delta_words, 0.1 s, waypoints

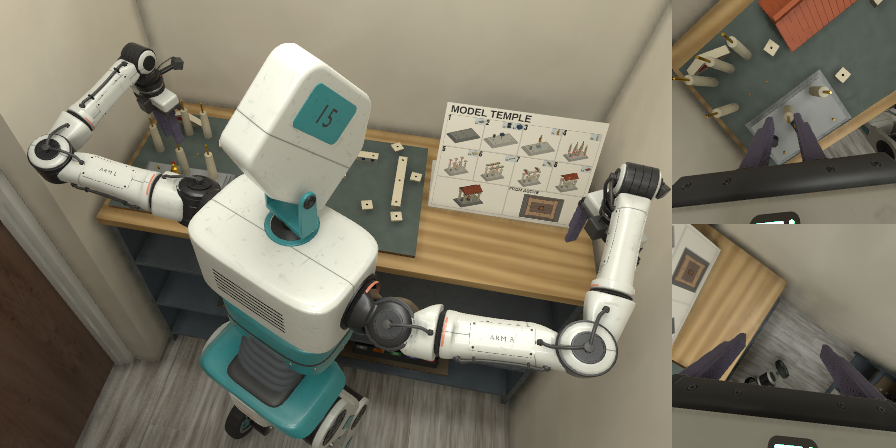R 549 911 606, 9 100 2, 26 0 -97, 128. L -426 988 1062, 7 99 9, 77 0 -63, 35. Base. Camera 2030, 1 79 61, 100 -2 0

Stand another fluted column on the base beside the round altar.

R left 1 L left 88 up 3 away 98 tipaway 4 ccw 24 tipright 3 open 7 B500500500
